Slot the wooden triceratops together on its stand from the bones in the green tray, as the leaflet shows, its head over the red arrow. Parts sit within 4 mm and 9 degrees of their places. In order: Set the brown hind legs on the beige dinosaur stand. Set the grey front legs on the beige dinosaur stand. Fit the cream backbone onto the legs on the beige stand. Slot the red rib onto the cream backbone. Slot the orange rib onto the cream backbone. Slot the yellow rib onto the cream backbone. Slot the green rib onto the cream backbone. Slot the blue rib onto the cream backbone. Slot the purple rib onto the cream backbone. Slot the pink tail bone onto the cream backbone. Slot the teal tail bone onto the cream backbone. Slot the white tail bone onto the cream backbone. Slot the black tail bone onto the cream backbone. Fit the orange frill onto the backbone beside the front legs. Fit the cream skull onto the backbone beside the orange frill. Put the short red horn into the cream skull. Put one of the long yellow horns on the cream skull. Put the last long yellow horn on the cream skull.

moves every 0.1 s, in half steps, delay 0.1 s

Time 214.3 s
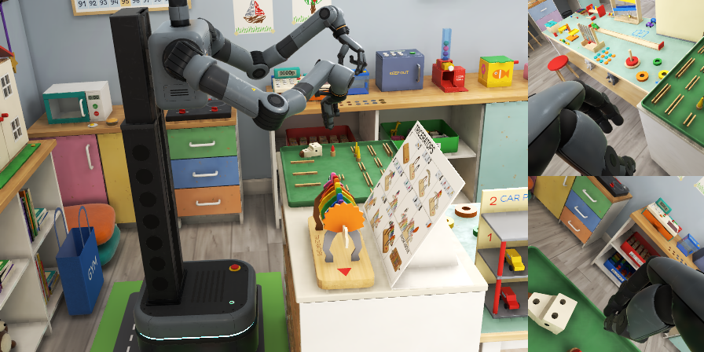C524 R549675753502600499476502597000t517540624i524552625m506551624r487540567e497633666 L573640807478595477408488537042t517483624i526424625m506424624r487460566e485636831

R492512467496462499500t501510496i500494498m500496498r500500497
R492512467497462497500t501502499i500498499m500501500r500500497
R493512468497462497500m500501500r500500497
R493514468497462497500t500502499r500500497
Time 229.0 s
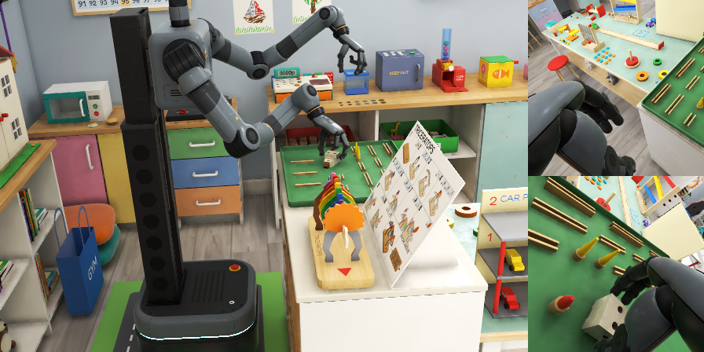C524 R548694730492598484588500453056t517510624i527582625m506582625r487540567e473660679 L573640807478595477408488537042t517483624i526424625m506424624r487460566e485637831

R500512500t500504500i500495500m500495500
Rt500504500i500495500m500495500
Rt500504500i500495500m500495500
Rt500504500i500495500m500495500
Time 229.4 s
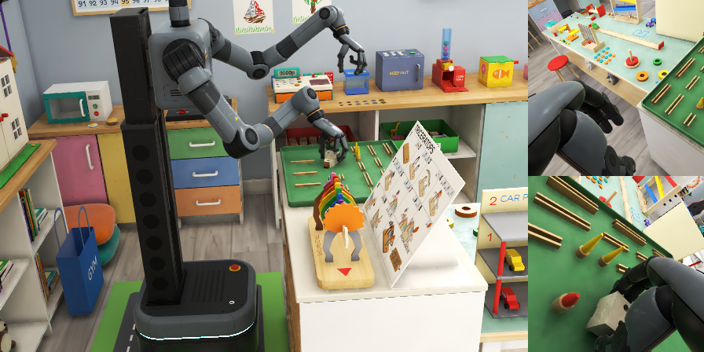C524 R548696730492598485588500453045t517515624i526577625m506576625r487540567e473660679 L573640807478595477408488537042t517483624i526424625m506424624r487460566e485637831

Rt500504500i500495500m500495500
Rt500499500i500499500m500494500
Rt500507499i500498499m500497499r500501499
Rt501515498i500494499m500495498r500500497
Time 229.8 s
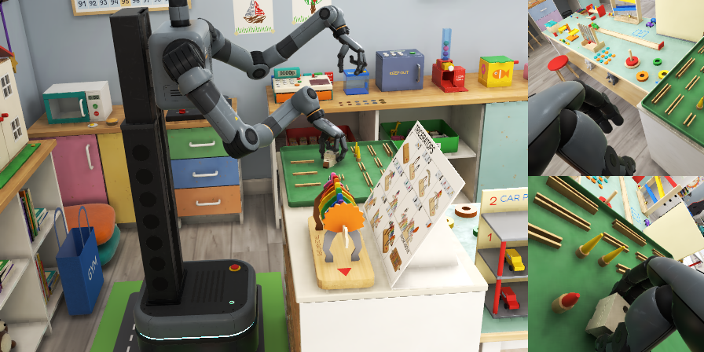C524 R548695730492598485588500453042t517515624i526574624m506573625r487540566e473660679 L573640807478595477408488537042t517483624i526424625m506424624r487460566e485637831

Rt501522496i499491498m500493497
R500500500m500492497r500500497
R500490500t501520496i499489498m500489497r500500497
R500476500t502520496r500500497
R500462500r500500497
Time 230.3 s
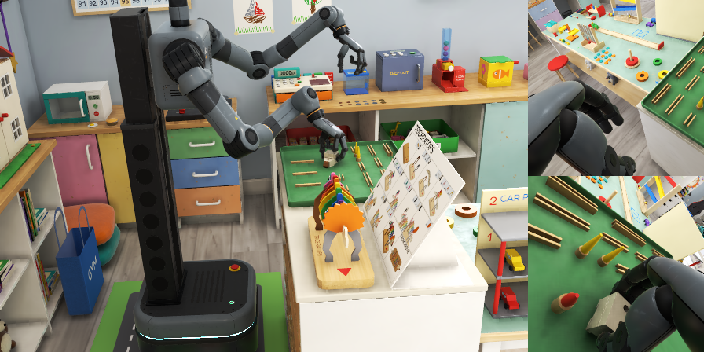C524 R548695730492598485588500453040t516518623i526574624m506573625r487540563e473660679 L573640807478595477408488537042t517483624i526424625m506424624r487460566e485637831

R500456500m500490497r500500497e516490500
R500458500e517488499
R500466500r500501497
R500480500
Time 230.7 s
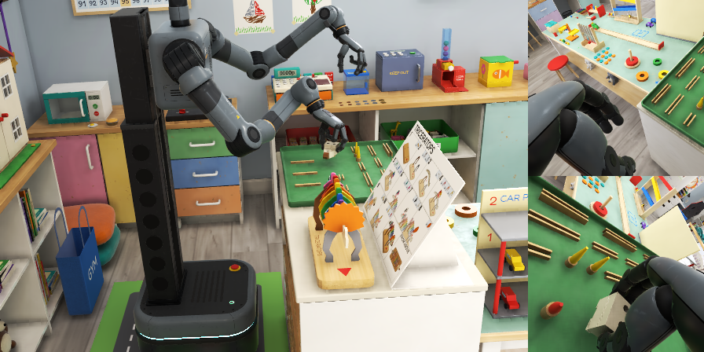C524 R548685730492598485588500453039t517517623i526573624m506573625r487540559e476658679 L573639807478595477408488537042t517483624i526424625m506424624r487460566e485636831

hold
Rr500501499
hold
R498500496
R498494475
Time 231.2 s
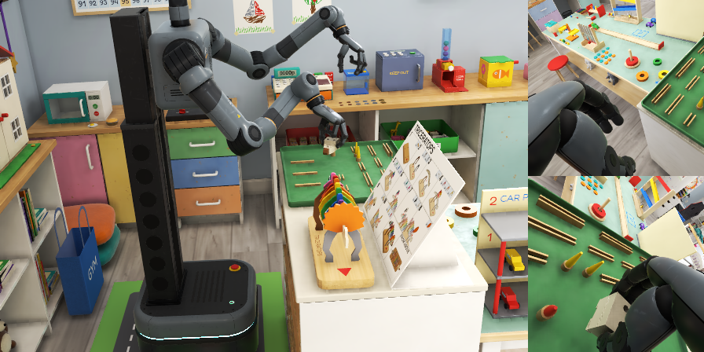C524 R548683730492598485588500453040t517517623i526573624m506573625r487542557e476658679 L573640807478595477408488537042t517483624i526424625m506424624r487460566e485636831

R495486448498498499500
R491476424498494496500
R490472410500492494500
R491470403498492496500e471496420
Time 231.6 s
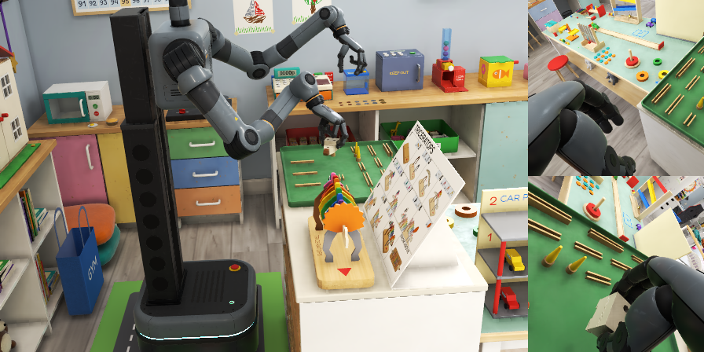C524 R547679717494599484589498455039t517517623i526573624m506573625r487542557e471659667 L573640807478595476408488537042t517483624i526424625m506424624r487460566e485636831

R491468400498494496500e468490420
R491468400498494496500e463488423
R489468399498492496500
R489468399497492495500
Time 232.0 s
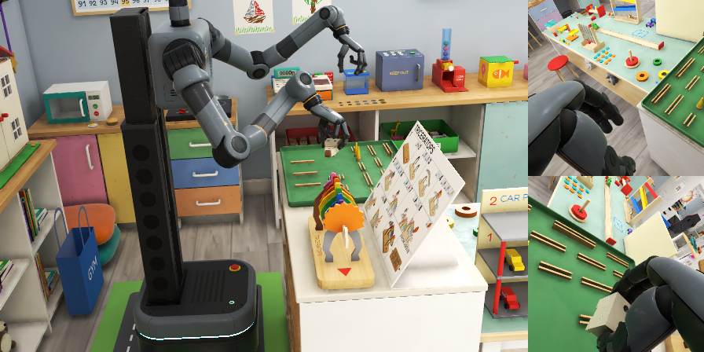C524 R546672696499599483592495460039t517517623i526573624m506573625r487542557e463657650 L573640807478595476408488537042t517483624i526424625m506424624r487460566e485636831

R491468400497494495500
R491468400498494496500
R489468399498494496500e446472440
R489468399497492495500e443468443
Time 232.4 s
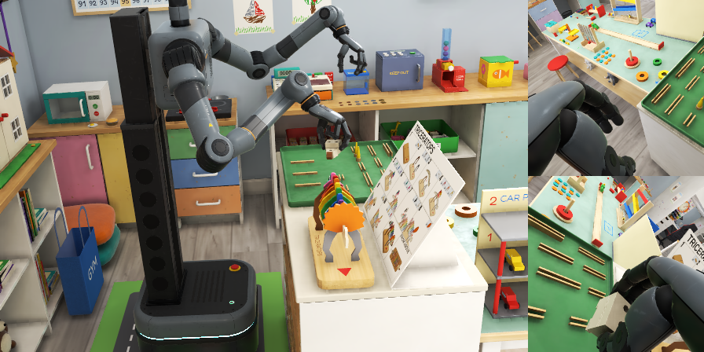C524 R544665676503598482593491465039t517517623i526573624m506573625r487542557e454654640 L573640807478595476408488537042t517483624i526424625m506424624r487460566e485636831

R489468399497492495500e442470451
R489468399498494493500e443472459
R491468400500494494500
R491468400498494496500t503520496r500501500
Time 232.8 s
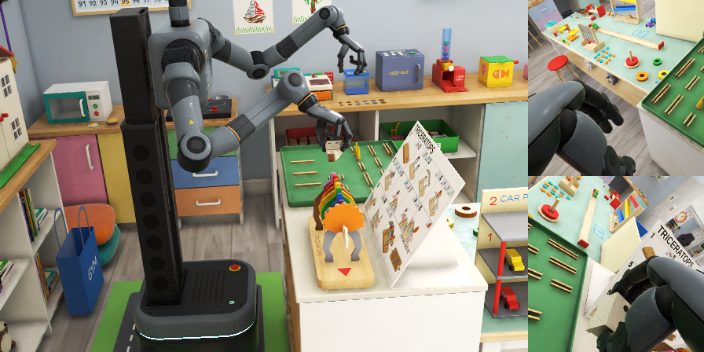C524 R542657651509598481595486471039t517517623i526573624m506573625r487542557e438646628 L573640807478595477408488537042t517483624i526424625m506424624r487460566e485637831

R491468400497494495500
R489468399497492495500
R489468399497492495500
R489468399498494493500
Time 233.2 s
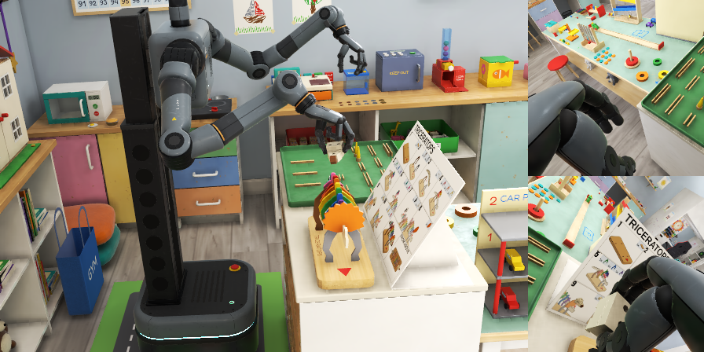C524 R541651632512597481596483476039t517517624i526573624m506573625r486543557e431643625 L573640807478595477408488537042t517483624i526424625m506424624r487460566e485637831

R489468399500494494500
R491468400498494496500
R491466400497492495500
R491468400497492495500
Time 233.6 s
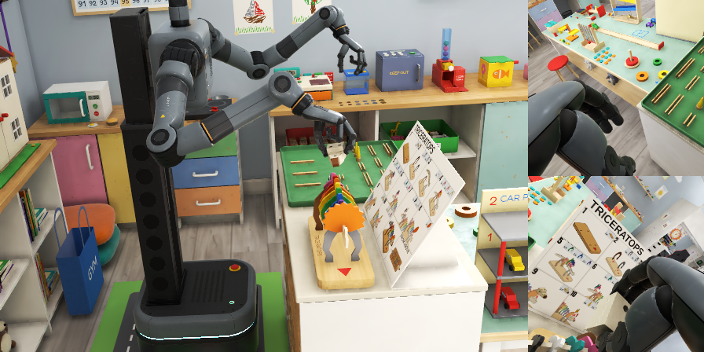C524 R539642608518597481596479482039t517517624i526573624m506573625r486543557e425639622 L573640807478595477408488537042t517483624i526424625m506424624r487460566e485637831

R489468399498494493500
R489468399498494493500
R489468399498494496500
R489468399498494496500
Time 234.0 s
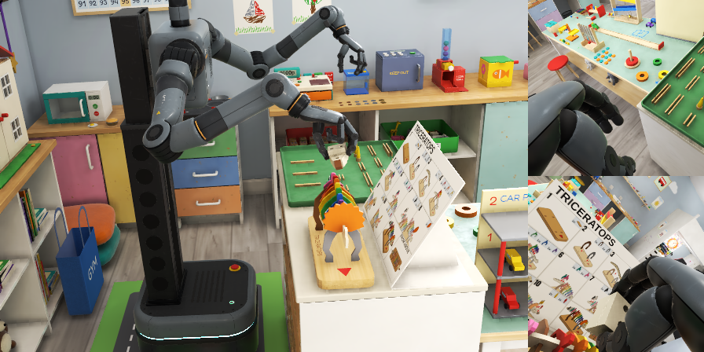C524 R537635586523595481596474488039t518517624i526573624m506573625r486543557e426634619 L573640807478595477408488537042t517483624i526424625m506424624r487460566e485637831

R490468402497492495500
R490466402497492495500
R491468400497494495500
R491478403500494494500
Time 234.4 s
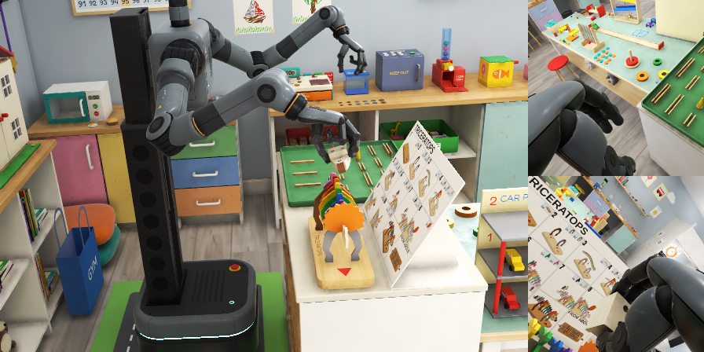C524 R535628564528594482595471494039t518517624i526573624m506573625r486543557e432626615 L573639807478595477408488537042t517483624i526424625m506424624r487460566e485637831

R492492408498494496500
R492520427498496496500
R493548449497498497500
R497566473498498499500
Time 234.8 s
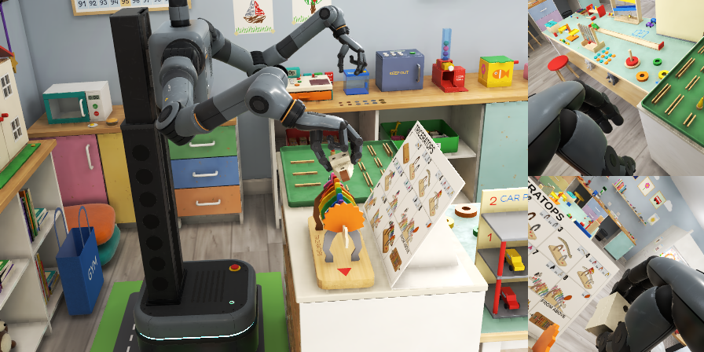C524 R534629547532593483595467498039t518517624i526573624m506573625r486543557e438621614 L573640807478595477408488537042t517483624i526424625m506424624r487460566e485637831

R499568489
R500568497
R499570502
R499568502
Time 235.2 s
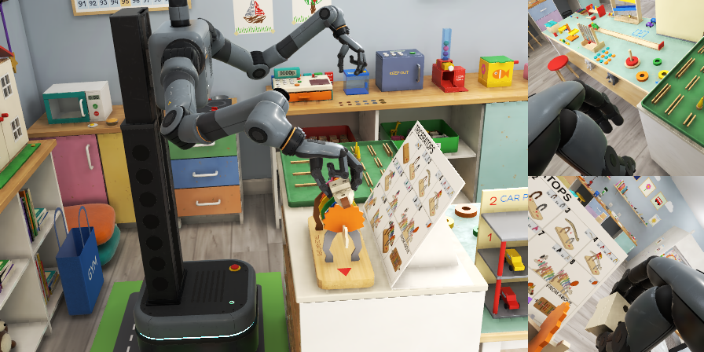C524 R534641544532593483594467499039t518517624i526573624m506573625r486543557e439625615 L573640807478595477408488537042t517483624i526424625m506424624r487460566e485637831

R500566500
R500560500
R500550500
R499530502
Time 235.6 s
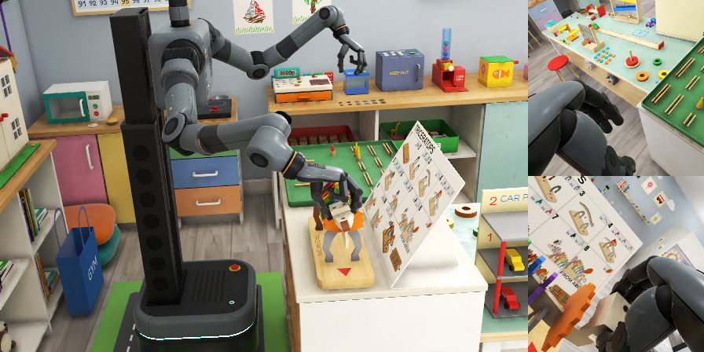C524 R534657544532593483594467499039t518517624i526573624m506573625r486543557e439631618 L573640807478595477408488537042t517483624i526424625m506424624r487460566e485637831

hold
hold
R500500500
hold
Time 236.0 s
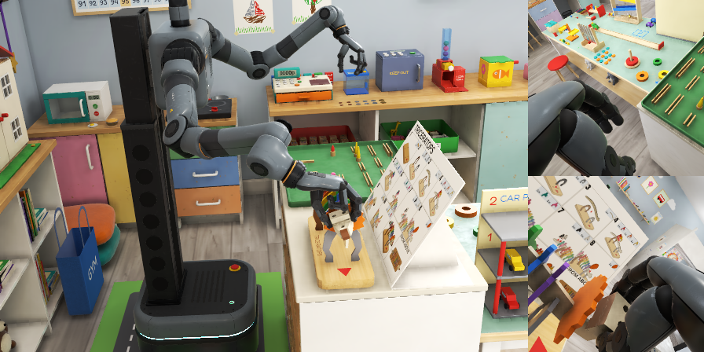C524 R534659545532593483594467499039t518517624i526573624m506573625r486543557e439632618 L573639807478595477408488537042t517483624i526424625m506424624r487460566e485637831

R503506500500496500500t501520496
R503508500500494500500
R503508500
R503506500
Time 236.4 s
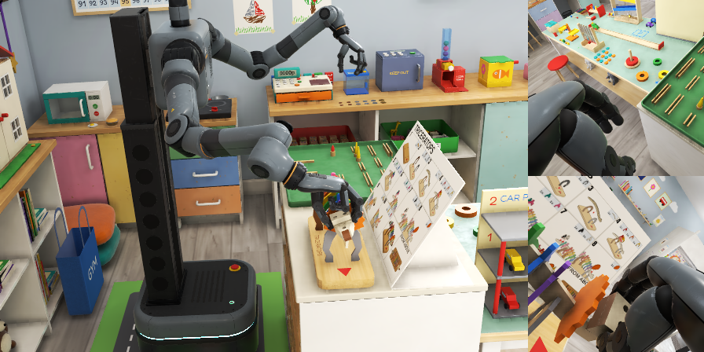C524 R534660545533593484594467501039t517517624i526573624m506573625r486543557e440631618 L573640807478595477408488537042t517483624i526424625m506424624r487460566e485637831

R503504500
R503502500
R503502500
R503502500500500503500
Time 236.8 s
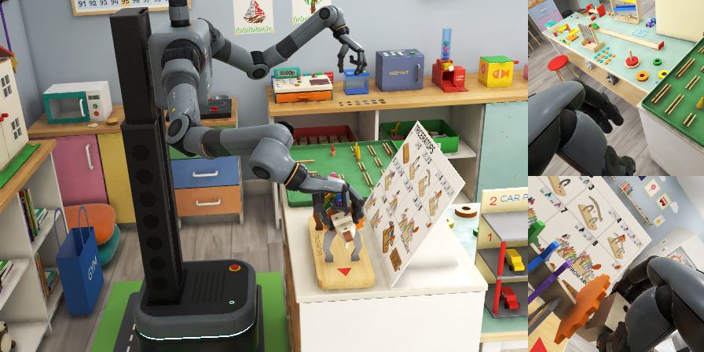C524 R535660545533593484594467501039t517517624i526573624m506573625r486543557e441631618 L573640807478595477408488537042t517483624i526424625m506424624r487460566e485637831

R506502500501500511500
R507502501500500518500
R509502502499500526500
R507504501499500526500
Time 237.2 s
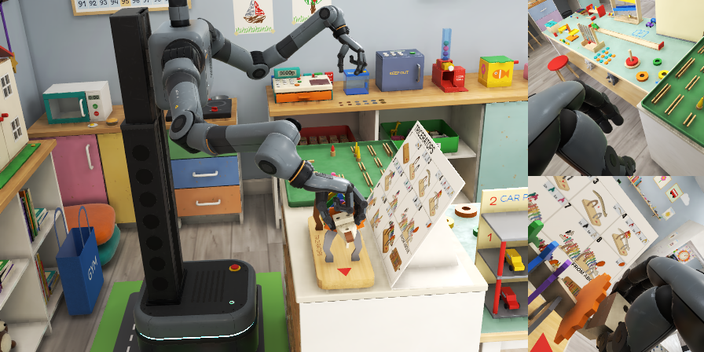C524 R536661545521597484598479501039t517517624i526573624m506573625r486543557e446627617 L573639807478595477408488537042t517483624i526424625m506424624r487460566e485637831

R504502498500500516500
hold
hold
hold
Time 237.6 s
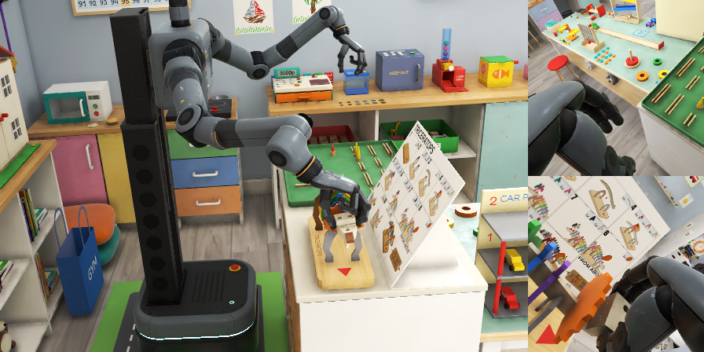C524 R536661544514598484599486501039t517517624i526573624m506573625r486543557e449624616 L573640807478595477408488537042t517483624i526424625m506424624r487460566e485637831

hold
R504506501501500511500
R506508502500500521500
R506508500499500520500
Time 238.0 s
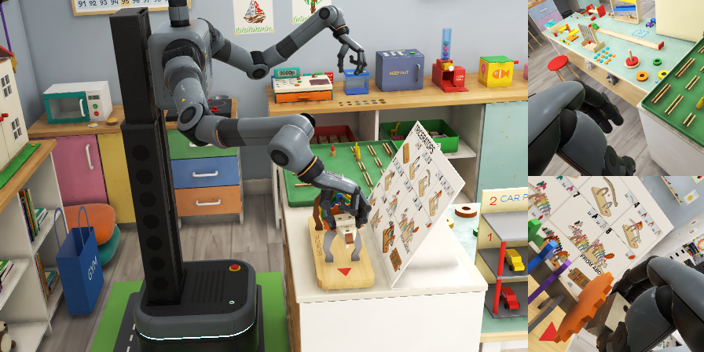C524 R537662545506599484600494501039t517517624i526573624m506573625r486543557e452622616 L573639807478595477408488537042t517483624i526424625m506424624r487460566e485637831

R503510500500500513500
R500510500499500507500
R498510499500500503500
R500508500
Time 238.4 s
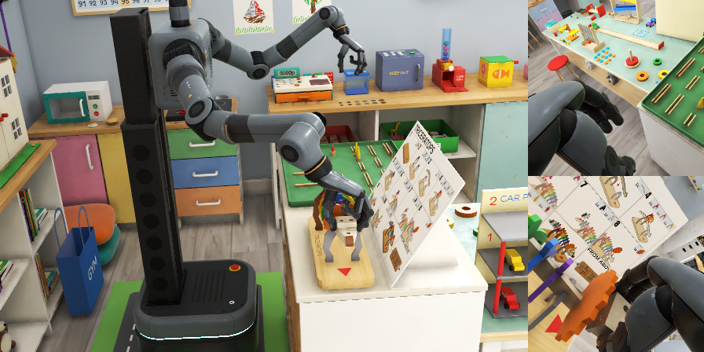C524 R537663545500599483600500502039t517517624i526573624m506573625r486543557e455620617 L573640807478595477408488537042t517483624i526424625m506424624r487460566e485637831

hold
hold
hold
Rt501510499i500495500m500495499
Rt500499500i500499500m500499500
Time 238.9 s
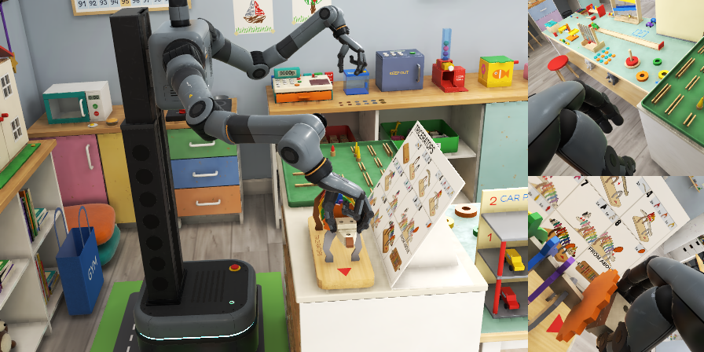C524 R537664545500599484600500501040t517517624i526574625m506573625r486543557e456620617 L573640807478595477408488537042t517483624i526424625m506424624r487460566e485637831

Ri500501500m500501500
Rt500499500i500502500m500502500
Rt500499500i500503500m500503500
Rt500498500i500503500m500503500
Rt500492500i501508500m500509500r500499504
Rt500493500i501508500m500509500r500499505
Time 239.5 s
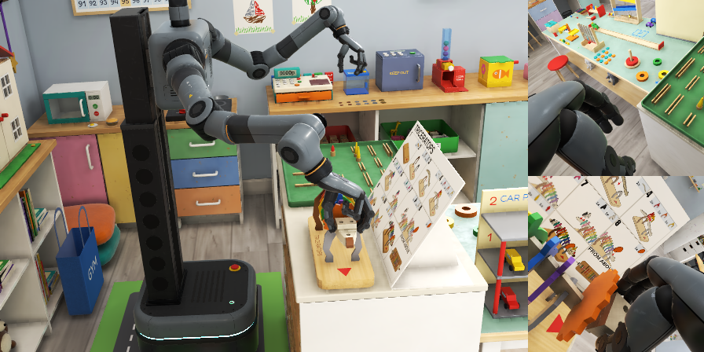C524 R537664545500599484600500501046t517514624i526577625m506576625r486543557e456620617 L573640807478595477408488537042t517483624i526424625m506424624r487460566e485637831

Rt500495500r500499505
Rt500499500r500499505
Rr500499505
Rr500499504
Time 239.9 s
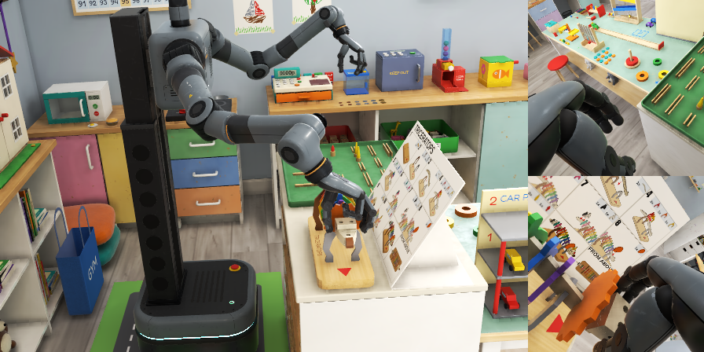C524 R537664545500599484600500502060t517508624i527584625m506585625r487541562e456620617 L573640807478595477408488537042t517483624i526424625m506424624r487460566e485637831

R500490500
R500468500
R499452502
R499448502
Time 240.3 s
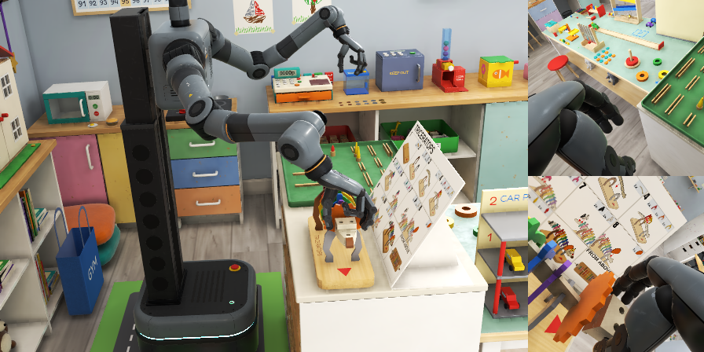C524 R537659545500599484600500502060t517508624i527585625m506585625r487540566e455618616 L573640807478595477408488537042t517483624i526424625m506424624r487460566e485637831

R498462499
hold
R500498500
hold
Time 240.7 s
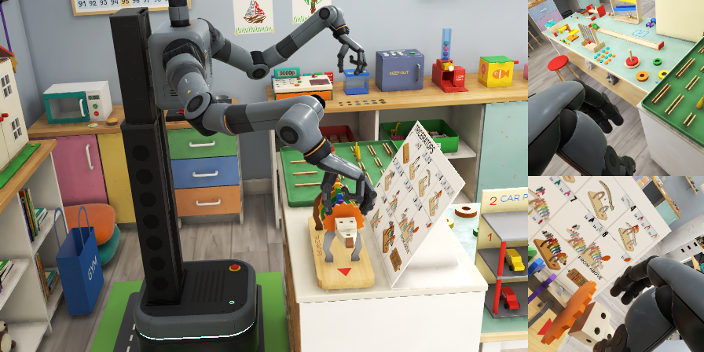C524 R537653545500599484600500501060t517508624i527585625m506585625r487540566e455616615 L573640807478595477408488537042t517483624i526424625m506424624r487460566e485637831

hold
R500478503t500505500i499495500m500494500
R499452510500496500500t500511500i499489500m500489500
R503440537500488500500t500511500i499488500m500488500e479482487
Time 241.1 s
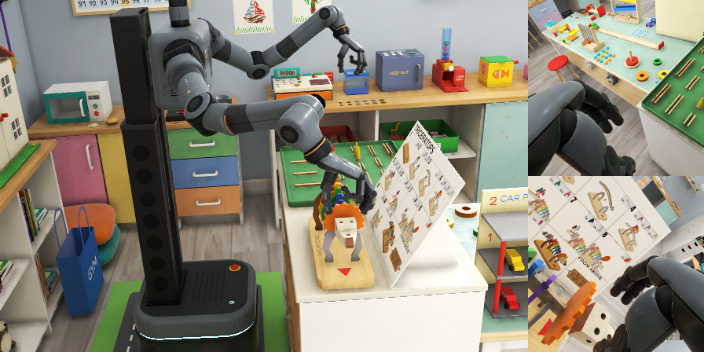C524 R537649545500599484600500502056t517510624i527582625m506582625r487540566e455615615 L573640807478595477408488537042t517483624i526424625m506424624r487460566e485637831

R505448565502480501500t500511500i500495500m500494500
R505474589503474503500t500503500i500495500m500495500
R506504600503470503500t500503500
R508522604503468503500t500500499i500498500
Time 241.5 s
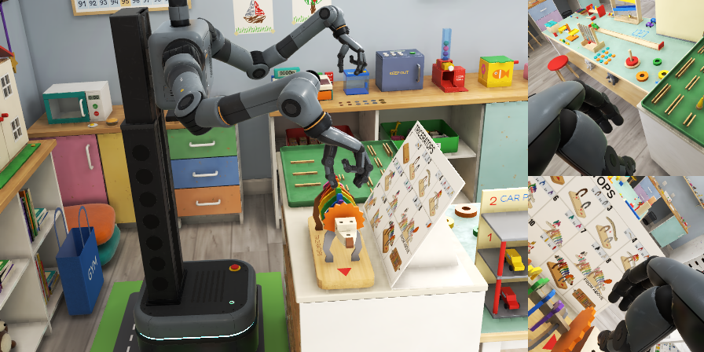C524 R538640560502599484598501517035t517521624i526573625m506572625r487540566e447618614 L573639807478595477408488537042t517483624i526424625m506424624r487460566e485636831

R508524604506468502500t501507498i500496499m500495498r500500499
R508524607506468502500t500501500i500499500m500499500r500500501
R508522607503468503500t500505499i500497499m500497499r500500499
R508524607503468503500t499498501i500501501m500502501r500500501
